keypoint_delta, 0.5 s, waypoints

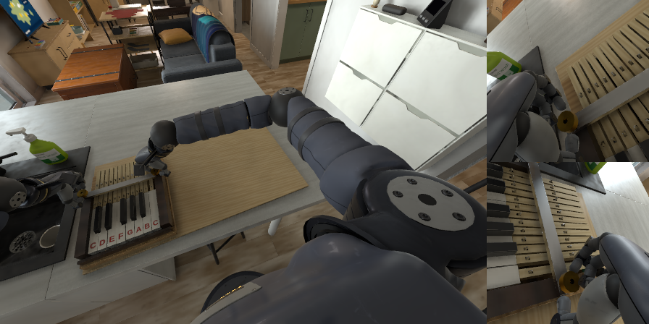R -296 511 350, 1 100 0, -95 1 30, 20, tips 17 23 106, 17 71 108, 6 44 74, -10 41 65, -22 40 59. L -500 508 265, 1 100 0, 38 0 -92, 20, tips 17 -22 106, 17 -72 108, 6 -44 74, -10 -41 65, -22 -39 59. Base. Camera 1497, 0 79 62, 100 0 0

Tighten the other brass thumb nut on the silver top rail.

R499499501491501529503501474t501503499i501497498m500500499r500500501l501499500 L501501499517499523482500476t500497500i501502500m500500500r500500500l500500500
